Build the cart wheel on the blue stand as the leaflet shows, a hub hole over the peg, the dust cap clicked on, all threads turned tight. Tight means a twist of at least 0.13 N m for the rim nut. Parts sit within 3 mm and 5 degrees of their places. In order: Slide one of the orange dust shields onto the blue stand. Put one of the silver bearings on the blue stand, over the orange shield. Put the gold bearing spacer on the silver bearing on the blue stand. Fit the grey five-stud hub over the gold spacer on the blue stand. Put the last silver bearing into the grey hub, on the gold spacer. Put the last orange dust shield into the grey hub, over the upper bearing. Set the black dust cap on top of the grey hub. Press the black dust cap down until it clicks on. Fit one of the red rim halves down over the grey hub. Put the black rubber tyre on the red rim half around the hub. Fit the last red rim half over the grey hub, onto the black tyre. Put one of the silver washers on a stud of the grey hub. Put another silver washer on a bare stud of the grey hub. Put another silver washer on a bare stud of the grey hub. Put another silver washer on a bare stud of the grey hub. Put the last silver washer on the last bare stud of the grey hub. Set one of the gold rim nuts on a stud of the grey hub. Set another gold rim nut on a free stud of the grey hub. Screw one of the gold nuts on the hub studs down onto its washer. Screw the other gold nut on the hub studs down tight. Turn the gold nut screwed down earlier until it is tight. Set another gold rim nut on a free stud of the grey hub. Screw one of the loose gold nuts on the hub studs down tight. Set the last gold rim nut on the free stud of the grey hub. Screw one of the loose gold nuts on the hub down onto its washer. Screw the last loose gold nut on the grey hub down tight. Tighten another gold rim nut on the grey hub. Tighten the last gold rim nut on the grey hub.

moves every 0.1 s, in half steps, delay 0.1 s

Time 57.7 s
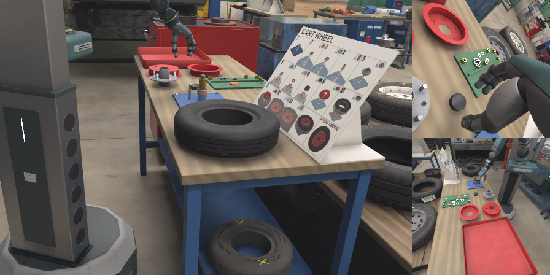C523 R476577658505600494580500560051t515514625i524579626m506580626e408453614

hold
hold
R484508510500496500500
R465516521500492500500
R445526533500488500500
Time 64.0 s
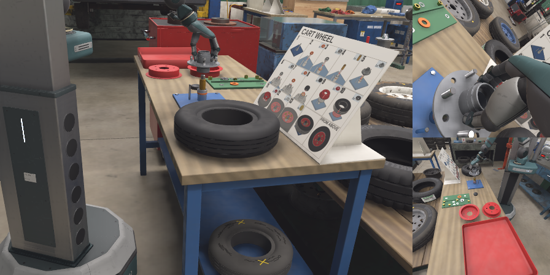C523 R498571610502600492597501525042t516519625i524576626m507576625e412452596

R498514499
R500536497
R500556497
R500558500
R497550500
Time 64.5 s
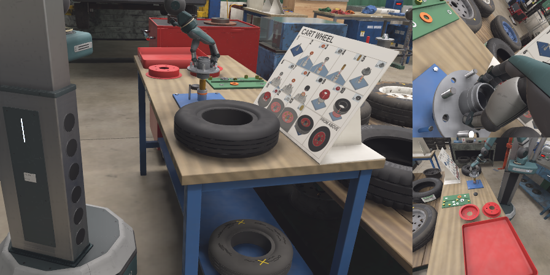C523 R498580610501600492597501525042t516519625i524576626m507576625e419457597

R497538500
R498526499
R497520500498498499500
R499508502496494499500
R497500503496492499500
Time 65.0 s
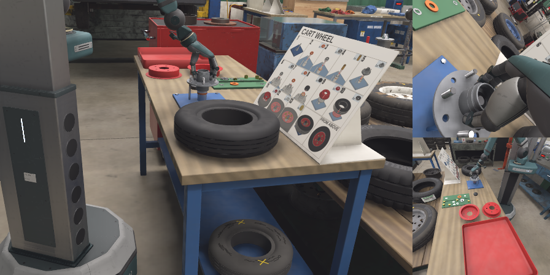C523 R498590610502600491597500526042t516519625i524576626m507576625e425461598

R499494504496492499500
R497496503494492501500
R499496504494492501500
R499496504496492499500
R499494504496492499500
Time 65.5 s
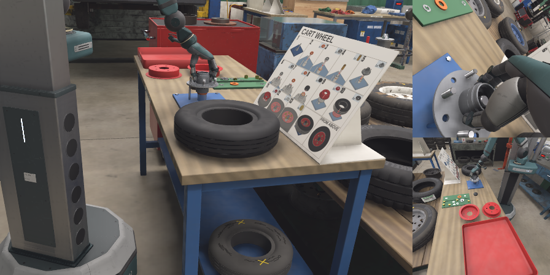C523 R498590611502599487595502532042t516519625i524575626m507576625e425462598

R499496504494490501500
R498496506494490501500
R498496506496490499500
R499496507496492499500
R499498507496492499500
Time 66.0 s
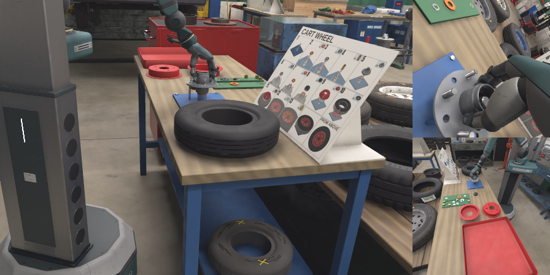C523 R498591611504598482592503539042t515518625i524575626m506575625e425462599

R499504507497494500500
R498508506497496500500
hold
hold
Rt507535489i498484496m499485495
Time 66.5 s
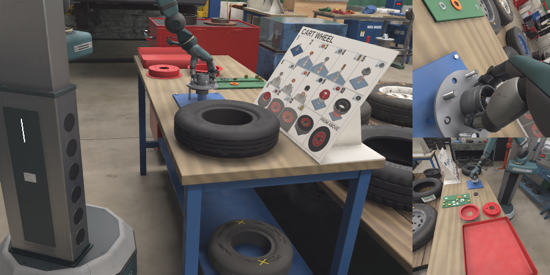C523 R498592611505598480590504542042t513518625i524574625m506575625e426463599

R499498504
hold
R499498504500502500500
R499498504503504500500
R499496504504504498500
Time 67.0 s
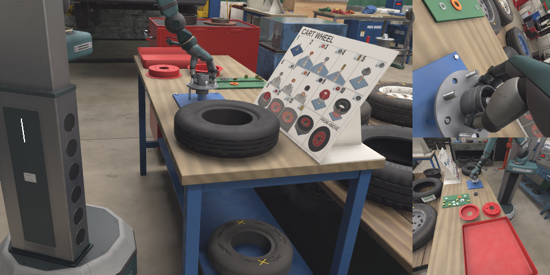C523 R498592611505598480591504542042t513518625i524574625m505575625e426463599

R499498504504504498500
R500500503
R499502502
Rt509535489
R499502502500502500500
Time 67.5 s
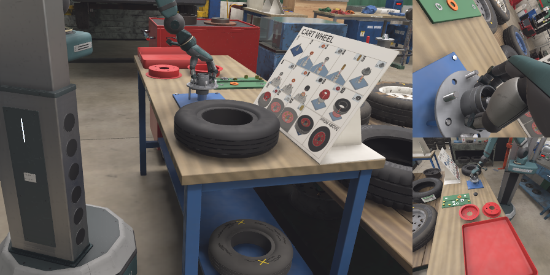C523 R498592611506598482592502540042t512518625i524574625m505575625e426463599

hold
hold
R500494503500500500500
Rt510535489i498485497
hold
R499496502
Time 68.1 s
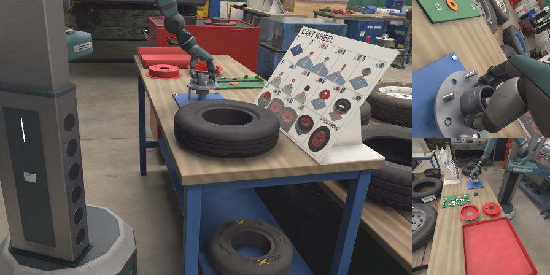C523 R498592611506598482592502540042t513518625i524574625m505575625e426463599

R499504502t506522495i499491498m500491497
R499506502t501504500i500498500m500498500
R499508502t500498500i500502500m500502500
Rt500497500i500504500m500504500
Rt501494500i500507500m500507500
Rt502496500i501509500m501505500
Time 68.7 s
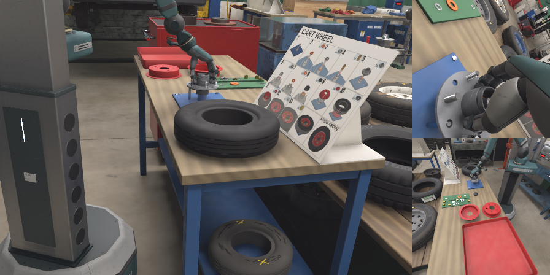C523 R498593612507598482592501540048t512514625i523575625m505578625e427463599

Rt503499500i501509500m501501500
Rt502502500i501507500
R497498497
R497482497t500502500i501504501
R498464499i500499501
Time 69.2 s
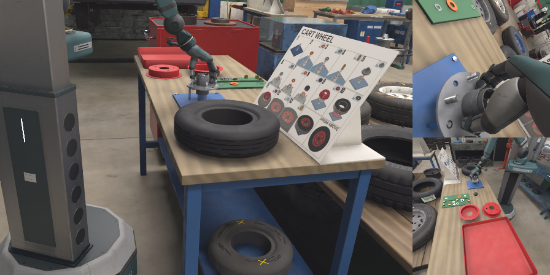C523 R498592612506598482592501540055t515513625i524584625m506580625e426462599

R498448499i500496500
R498442499t500501500i499495500
R498444499
R500454500i500498500
R500474500
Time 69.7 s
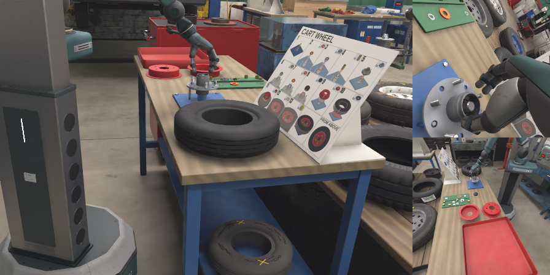C523 R497579612506598482592501539052t515514625i524581626m506580625e417455598

hold
hold
R508500525502498501500
R515498551504496501500m500499500
R524500579504492501500
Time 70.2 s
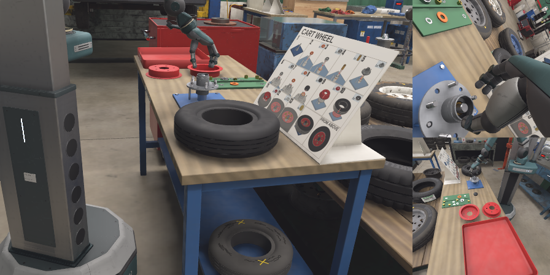C523 R498577613506598483592502540051t515514625i524580625m506580625e417455598

R530506596506490502500
R532514606506490502500
R532520609507492501500
R531526608507492501500
R529530606507494501500
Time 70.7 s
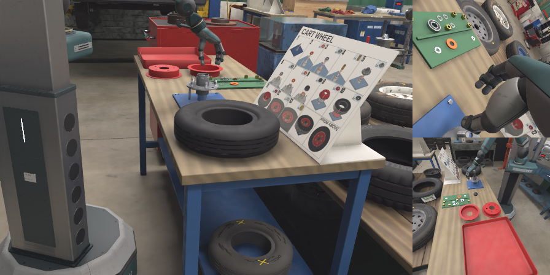C523 R507580639505599489588501547051t515514625i524580625m506579625e424464610

R531532605506494502500
R531534605506494502500
R529536604506496502500
R529538604507496501500
R530538602507496501500
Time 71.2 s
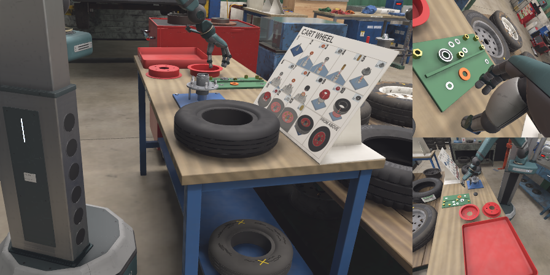C523 R515589665503600494585501552051t515514625i524580625m506579625e432479623

R530538602506498502500
R528534598506498502500
R526530591506498502500
R520522570
R515514548504500501500
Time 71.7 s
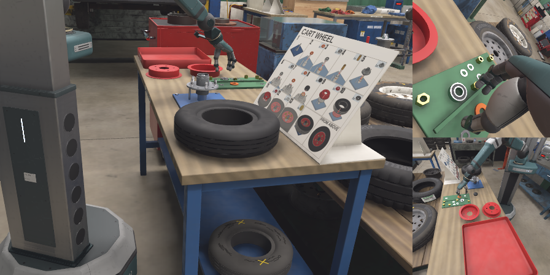C523 R522597690500600498584501554051t515514625i524580625m506579625e437498633

R507506526
hold
hold
hold
R501524496
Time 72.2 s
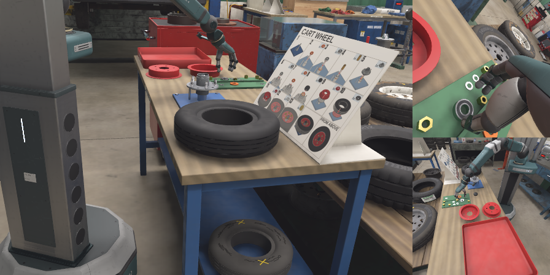C523 R524599694500600500584500554051t515514625i524580625m506579625e437502635

R501548493
R502554494
R501540498
R500522500
hold
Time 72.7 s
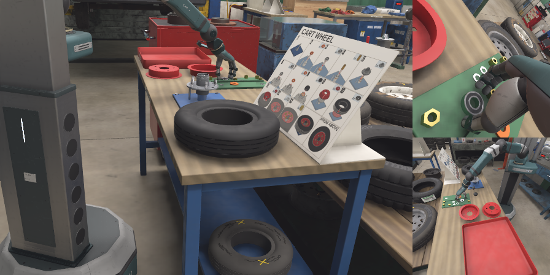C523 R524608694500600500584500554051t515514625i524580625m506579625e439508635

hold
hold
Rt500505500i500495500m500495500
hold
Rt500505500i500495500m500495500
Rt500504500i500495500m500495500
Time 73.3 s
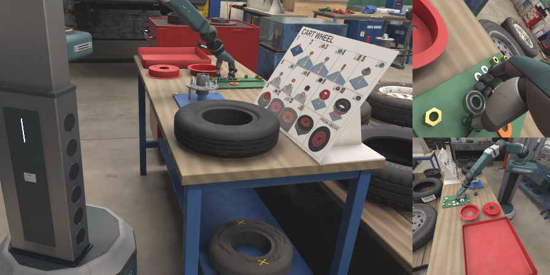C523 R524609694500600500584500554042t515518625i524575626m506575625e439509635

Rt500504500i500495500m500495500
Rt500504500i500495500m500495500
Rt500505500i500494500m501495500
Rt500501500i500499500m500499500
Rt500506499i499498499m500498499
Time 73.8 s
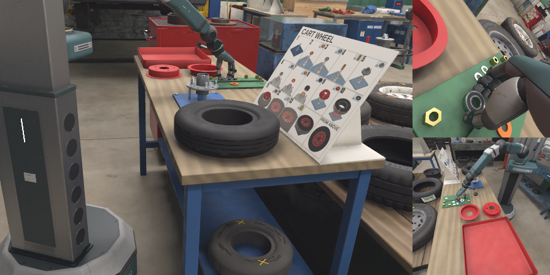C523 R524609694500600500584500554034t515520625i524570626m506570626e439509635

Rt501512497i499496498m500496498
Rt501515497i499494499m500494498
Rm500494498
Ri499492499m500493498
hold
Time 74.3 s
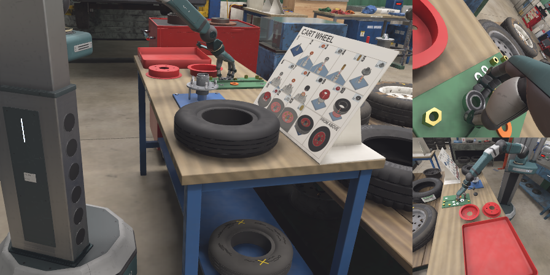C523 R524609694500600500584500554033t515522624i524570626m506570625e439509635

Rt501513497
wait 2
R498480499
R499458494500502500500
R493436477
R485428452500506500500
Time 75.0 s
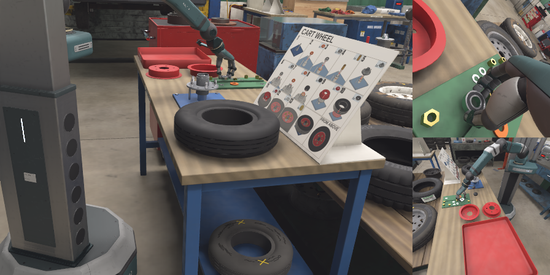C523 R524604693500600500585500553032t515522624i524570626m506569625e438502634

R478428428500508500500
R474436414500510500500
R472444405499510502500
R470450401499512502500
R471456396499514502500
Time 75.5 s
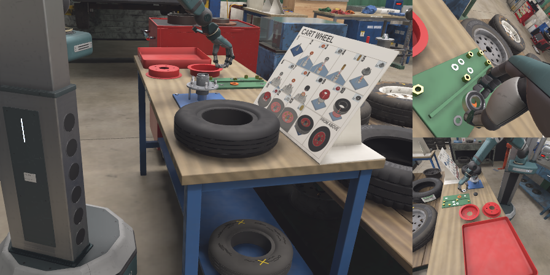C523 R517587673500600500588500547032t515522624i524570626m506569625e432478623

R469462395499514502500
R469466392499514502500
R468470391499516502500
R469476389500516500500
R470480388499518502500
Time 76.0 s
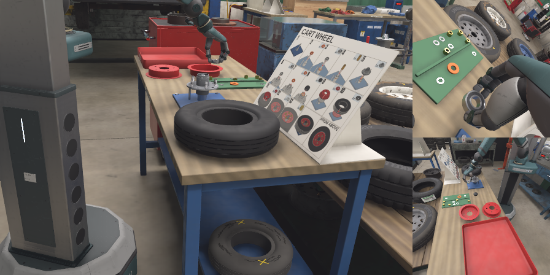C523 R510579649500600500593500536032t515522624i524570626m506569625e425465612

R470486388499518502500
R470492388499518502500
R470502391499518502500
R473506400500518500500
R479510421500514500500
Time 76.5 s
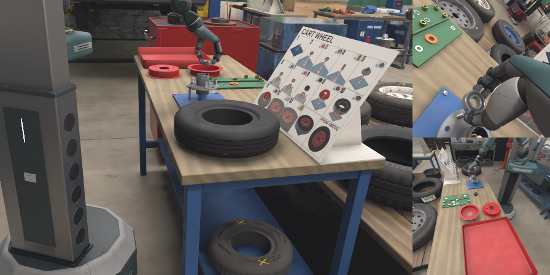C523 R500576620500600500598500519032t515522624i524570626m506569625e417455599

R486510445499510502500
R494508469
hold
hold
hold
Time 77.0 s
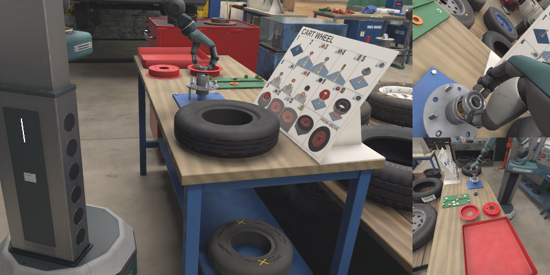C523 R498578610499600500599501513032t515522624i524570626m506569625e417455596

R500508497503502497500
R500516497504504495500
R500520497
R501518498501502498500
R500514500
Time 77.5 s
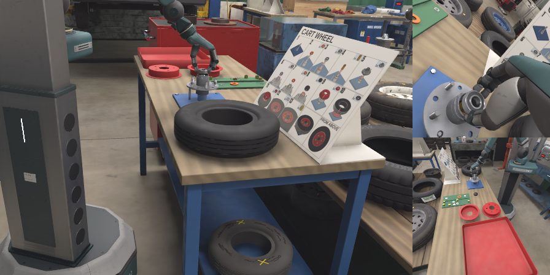C523 R498582610502600501599498511032t515522624i524570626m506569625e420457596

R500512500
hold
hold
hold
Rt500507499i500496499m500497499
Rt499500500i500499500m500499500
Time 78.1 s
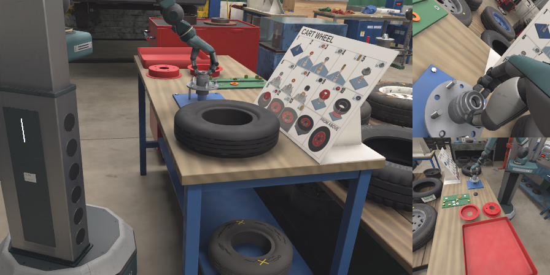C523 R498583610502600501599498511033t515522624i524570626m507569625e421458596

Rt500498500i500502500m500502500
Rt500496500i500505500m500505500
Rt500494500i500509500m500508500
Rt500496500i500507500m500507500
Ri500503500m500504500
